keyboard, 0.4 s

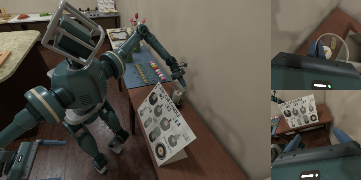R -258 481 159, 85 48 21, 25 -2 -97, 110. L 374 633 738, 50 65 -57, -74 -2 -67, 7. Base. Camera 817, 0 68 73, 100 -1 0

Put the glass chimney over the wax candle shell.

L> f1 z21
